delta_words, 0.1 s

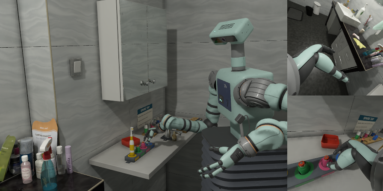R -1 579 1504, -55 82 -16, -30 -1 95, 19, tips 13 17 104, 13 61 105, 6 37 62. L 190 367 774, -66 37 66, 49 -45 74, 81, tips 13 10 103, 18 -89 104, 3 -89 105. Base. Camera 1401, 0 19 98, 100 3 0

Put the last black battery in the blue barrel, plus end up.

R right 12 up 26 away 32 ccw 4 close 5t500504500i500497500m500500499 L right 0 B500500500
